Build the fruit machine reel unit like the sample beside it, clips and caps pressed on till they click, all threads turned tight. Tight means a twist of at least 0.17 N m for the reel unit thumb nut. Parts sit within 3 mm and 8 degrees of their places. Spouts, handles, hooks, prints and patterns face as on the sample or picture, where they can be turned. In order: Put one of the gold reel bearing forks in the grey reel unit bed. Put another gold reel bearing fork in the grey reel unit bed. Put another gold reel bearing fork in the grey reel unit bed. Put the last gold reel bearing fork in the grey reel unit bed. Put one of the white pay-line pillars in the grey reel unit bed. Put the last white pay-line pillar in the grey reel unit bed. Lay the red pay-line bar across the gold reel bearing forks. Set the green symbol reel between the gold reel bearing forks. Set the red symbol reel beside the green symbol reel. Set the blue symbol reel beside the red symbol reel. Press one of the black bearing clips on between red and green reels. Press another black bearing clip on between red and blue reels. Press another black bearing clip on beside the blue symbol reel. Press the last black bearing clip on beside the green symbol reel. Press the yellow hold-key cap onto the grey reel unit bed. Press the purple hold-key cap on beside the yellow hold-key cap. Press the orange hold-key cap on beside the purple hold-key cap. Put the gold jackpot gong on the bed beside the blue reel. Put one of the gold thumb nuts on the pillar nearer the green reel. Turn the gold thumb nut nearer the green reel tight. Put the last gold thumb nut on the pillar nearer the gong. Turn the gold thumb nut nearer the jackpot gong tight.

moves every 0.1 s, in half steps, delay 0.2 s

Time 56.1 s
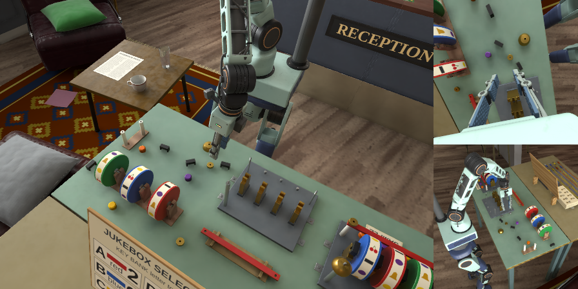C550 R506673396490599506554501584040e513545458

R413500557498500496500e483496544
R410502560498500496500e481500542
R410502560498500496500e478502541
R411500558497500499500e475504540
R409500558497500499500
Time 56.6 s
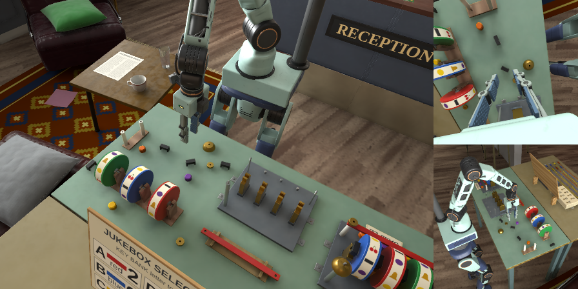C550 R482674412494600504554500584040e508544470

R410502560498500496500
R414502559498500496500
R412502559498500496500e465520540
R414508559e460526540
R413518557499500498500
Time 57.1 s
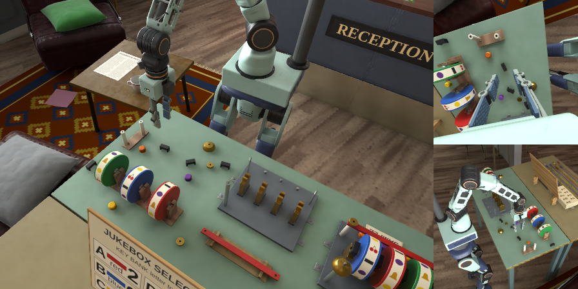C550 R458674428498600501554500584040e499548481

R432530545497500499500
R456542529497500499500
R477542513
R493532503
R500516500
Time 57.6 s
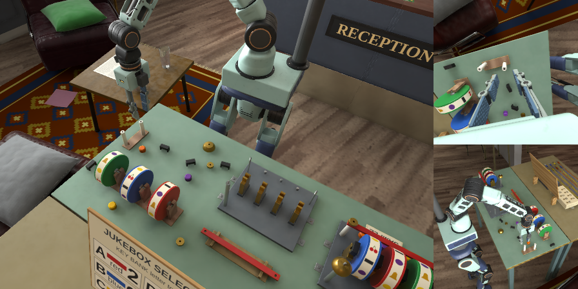C550 R440682441501600499554500584040e487556487

R502506499
hold
hold
hold
R499512498
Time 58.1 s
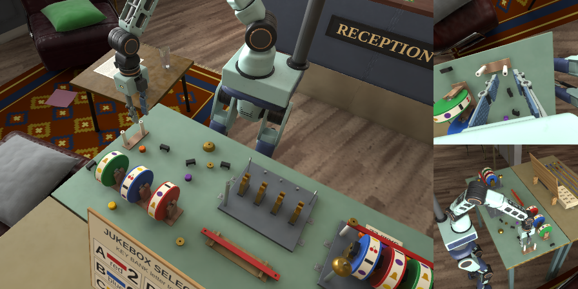C550 R440685441500600499554501584040e487557487

R498528496502500499500
R498546496
R499552498e470526490
R500544500e476522495
R500526500e488514496
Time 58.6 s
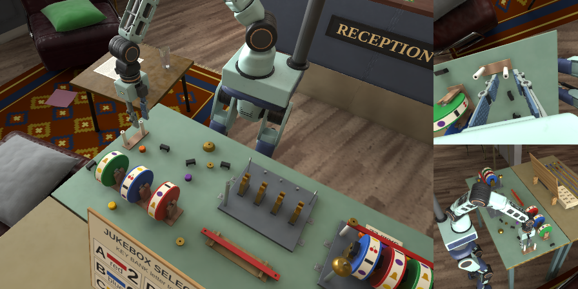C550 R440693440500600500554499584040e481561484

R500512500e497506497
Re499500498
hold
hold
R500500500500500500460
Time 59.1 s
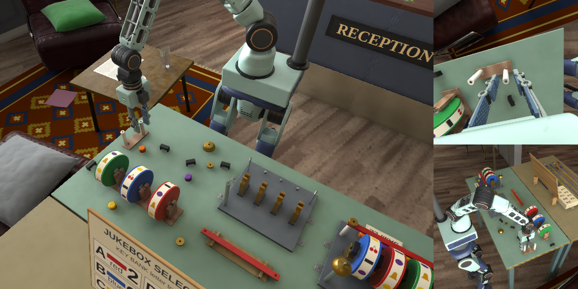C550 R439697440500600500554500584040e480563484

hold
hold
hold
hold
hold
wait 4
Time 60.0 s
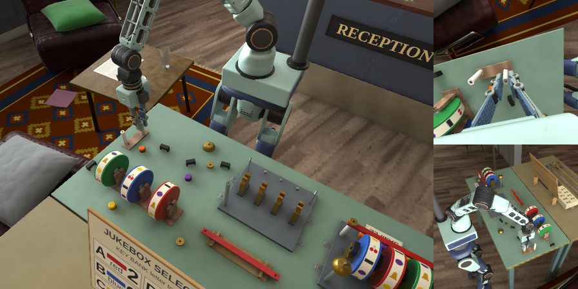C550 R439697440500600500554500584014e480563484

hold
hold
R500488500
R502476499
R506456498
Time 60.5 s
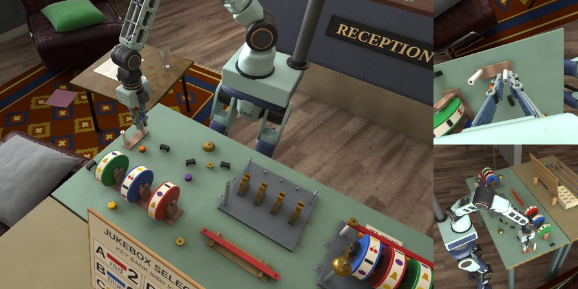C550 R439696440500600500554500584013e480563484

R515442494500498500500e534468510
R541438479500492500500e545460504
R570450465500486500500e549458493
R588466456502482499500e547464483
R593478454502480499500e541470479
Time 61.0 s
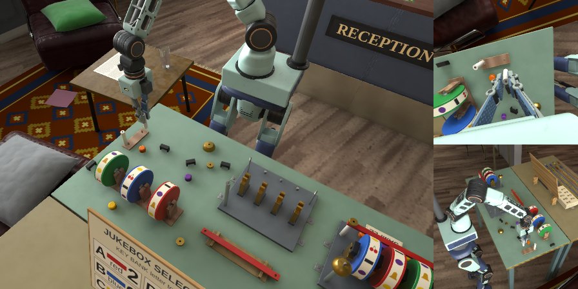C550 R448683436499600500549501587013e491553484

R593486454499480498500
R597486452499480498500
R597488452499482498500
R595488453499482498500
R595488453499480498500e530488479
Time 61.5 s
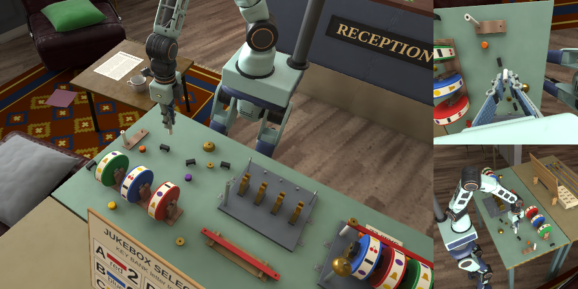C550 R474678423499600500532500595013e502546477

R595486453499480498500e526490479
R595486453499480498500e525492477
R597488452499480498500e522494474
R596488450499480498500e520498470
R594486451501482497500e518500469
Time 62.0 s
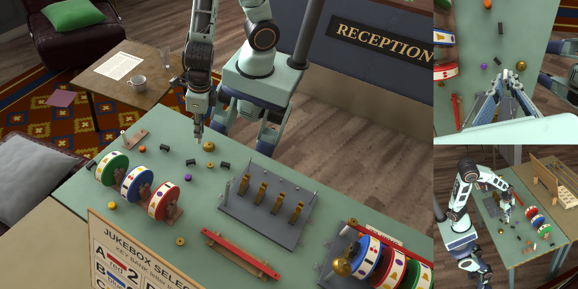C550 R500675410499600500514500599013e511542470

R593486454499482498500e512502467
R595488453499480498500e509504464
R596488450499480498500e507508458
R594488451500480500500e508510456
R593488452500480500500e509512453
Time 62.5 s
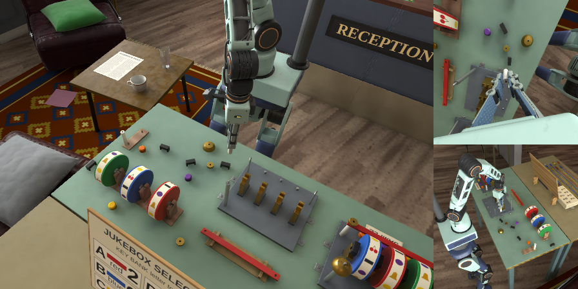C550 R526671396499600500496500600013e515543460

R597488452499480498500e509516449
R597488452499482498500e510518444
R595488453499482498500e513520441
R594488451499480498500e516524439
R594488451499480498500e521526440
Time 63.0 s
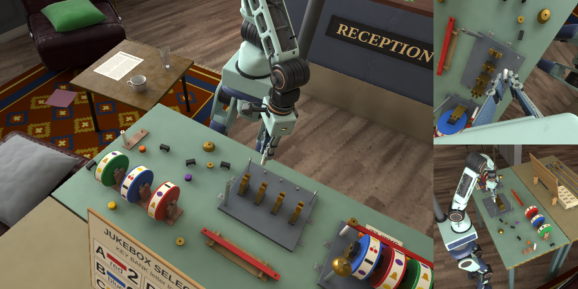C550 R552668383499600501478499598013e518547446

R595488453499480498500e526528437
R593490454498480501500e531532438
R593500454498482501500
R588512456499482498500
R563530468499486498500
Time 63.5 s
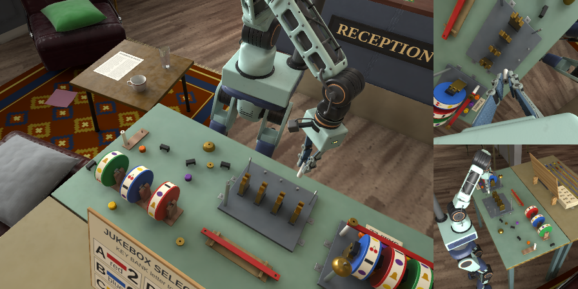C550 R578665370499600501461499592013e526556428

R534544482
R512538493497498499500
R504522498
hold
R498502501
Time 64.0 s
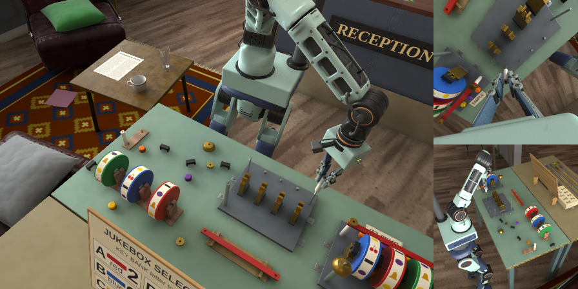C550 R587673365499600500455500589013e532563419

hold
hold
R500500500
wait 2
R503500503
R504498505499500498500e494500500
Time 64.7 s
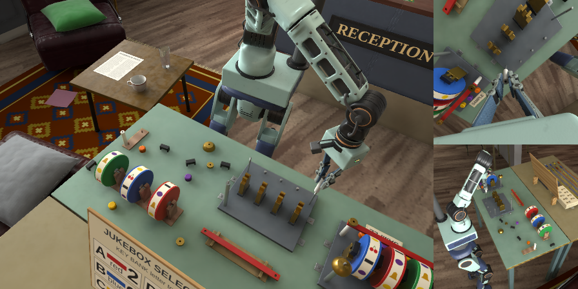C550 R587674365499600500455500589013e532563419

R504502505
R501506502
R502508499
R500508500
R500510500
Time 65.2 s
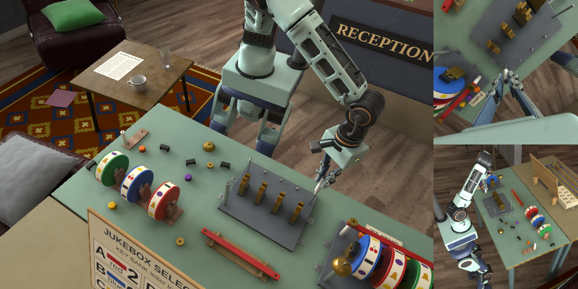C550 R588675366500600500455501589013e531563419

R500510500
hold
hold
hold
R501508497
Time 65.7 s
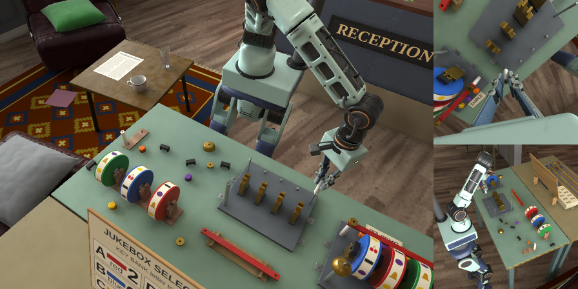C550 R588676366500600500455501589013e531564418

R503516497
R501516497
R501510497
R499506503
R497502508
R495502509
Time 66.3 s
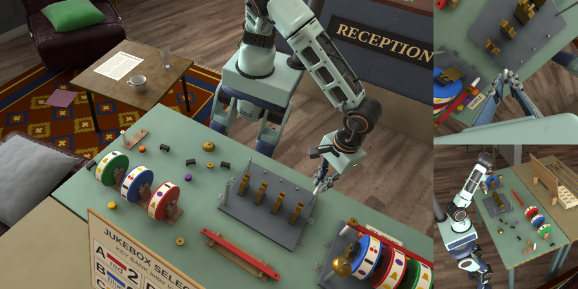C550 R588679366500600500455500589013e532565417

hold
R498504501
R501508497
hold
hold
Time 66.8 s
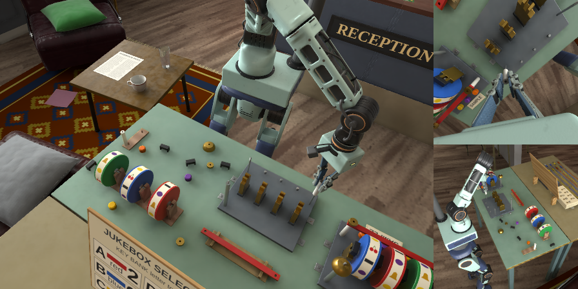C550 R587680366501600499455501589013e532565417

hold
R500508500
R500520500
R500538500e500520483
R500550500e500526478
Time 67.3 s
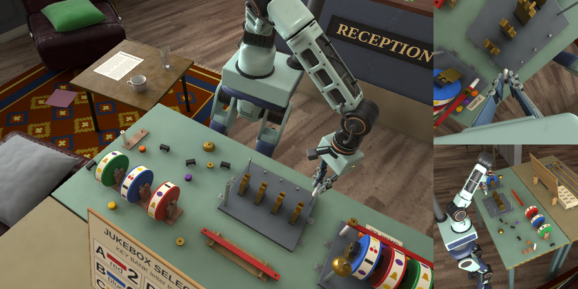C550 R588683366500600500455500589013e532566416

R500552500
R500546500
R501532502
R500520500
hold
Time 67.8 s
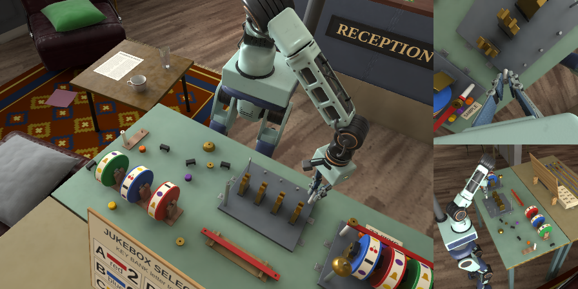C550 R588695366500600500455500589013e533572411

hold
hold
R500500500500500500515
hold
hold
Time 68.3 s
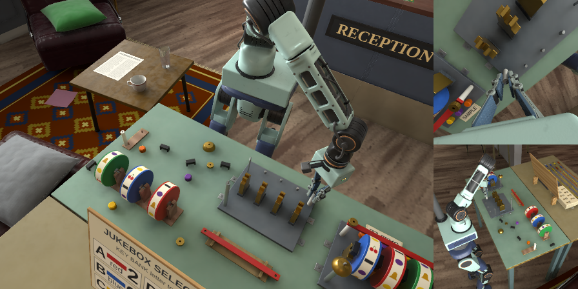C550 R588696366500600499455501589016e534573410

hold
R500492500
R500480500
R498458501
R494430500e483468528
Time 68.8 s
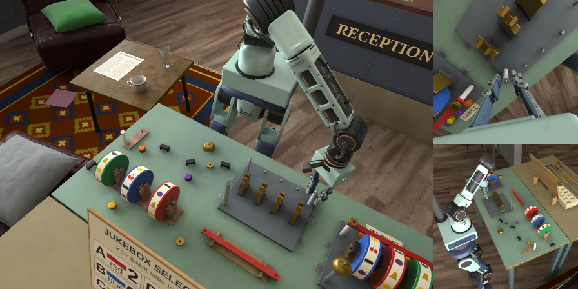C550 R588694366500600499455501589028e533572411

R473422509500500500512e469458541
R438438523e455454555
R412462533e445456561
R400480536e442464560
R397492538e446470559
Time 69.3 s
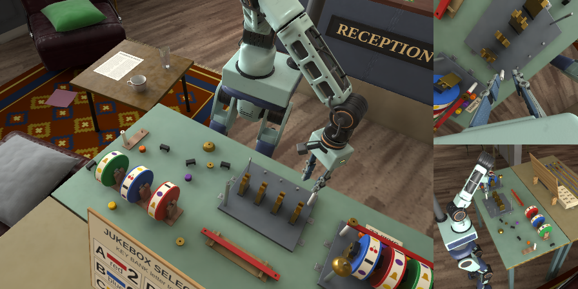C550 R576678370500600499455501589040e524560424

R397498538
R395498540
R397498538e456482561
R397498538e458486560
R397498538e462486561
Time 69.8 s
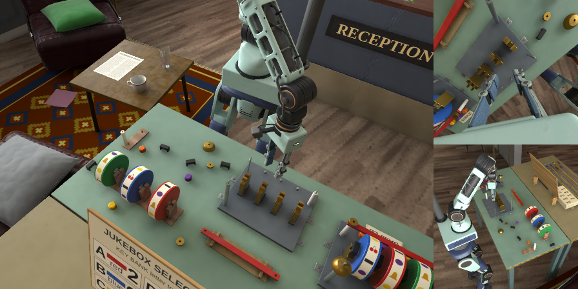C550 R548676381500600499455501589040e511553441

R397496538
R397498538
R395498538
R397498538e469500556
R395498538e466504555
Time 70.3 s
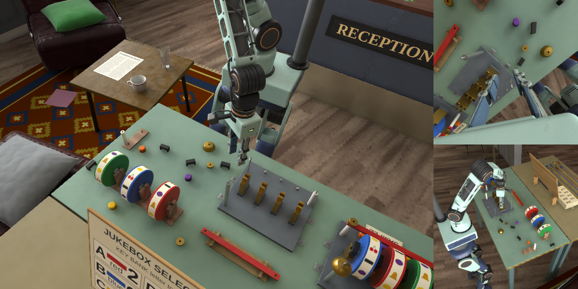C550 R519676392500600499454501589040e502550457

R395498538500498500500
R397498538
R395498538501500502500
R397498538e472512544
R397498538e470518542
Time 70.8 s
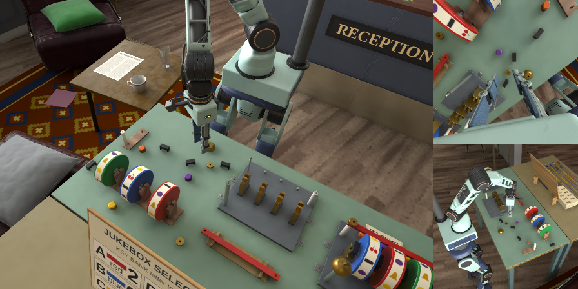C550 R491675402501600499454501589040e494551472

R395498538e471520540
R397498538e473520535
R395498538e472522533
R395498538e472526531
R397498538e470528527
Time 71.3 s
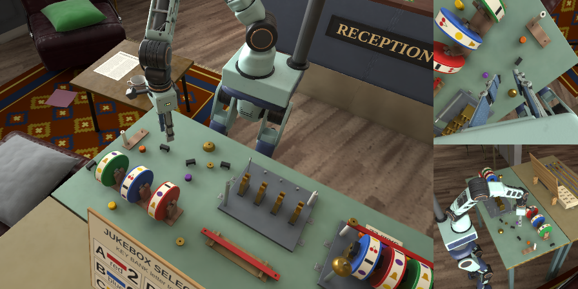C550 R462674413501600500454501589040e486557483

R397500538e470530523
R397504538e469534519
R398514537e466540516
R413528531e465542510
R444542521
